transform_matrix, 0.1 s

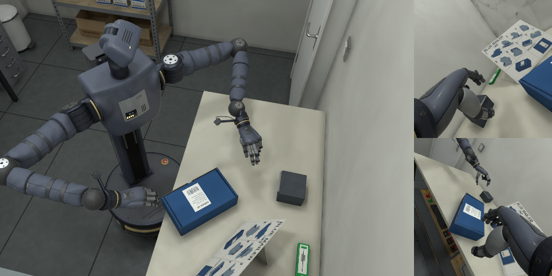R 472 -190 211, 7 25 -97, 28 93 26, 70, tips 15 4 124, 21 89 126, 4 89 125, -12 90 122, -27 92 108. L 554 280 168, 55 -16 -82, -79 23 -57, 70, tips 15 -4 124, 24 -89 125, 7 -89 125, -10 -40 66, -22 -39 60. Base. Camera 1076 -374 1437, -46 37 -81, 61 79 1
right matrix: -0.958 0.277 0.072 0.472 0.286 0.926 0.246 -0.190 0.002 0.256 -0.967 0.211; gripper: 0.070; thumb: 0.015 0.004 0.124; index: 0.021 0.089 0.126; middle: 0.004 0.089 0.125; ring: -0.012 0.090 0.122; little: -0.027 0.092 0.108
left matrix: -0.287 -0.786 0.547 0.554 -0.958 0.235 -0.165 0.280 0.001 -0.571 -0.821 0.168; gripper: 0.070; thumb: 0.015 -0.004 0.124; index: 0.024 -0.089 0.125; middle: 0.007 -0.089 0.125; ring: -0.010 -0.040 0.066; little: -0.022 -0.039 0.060
base: 0.000 0.000 0.000

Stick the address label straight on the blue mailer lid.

right matrix: -0.958 0.277 0.072 0.471 0.286 0.926 0.245 -0.190 0.002 0.255 -0.967 0.211; thumb: 0.015 0.005 0.124; index: 0.021 0.089 0.125; middle: 0.004 0.088 0.125; little: -0.027 0.091 0.108
left matrix: -0.287 -0.786 0.547 0.553 -0.958 0.235 -0.165 0.279 0.002 -0.571 -0.821 0.168; middle: 0.007 -0.090 0.125; ring: -0.010 -0.040 0.065; little: -0.021 -0.039 0.060
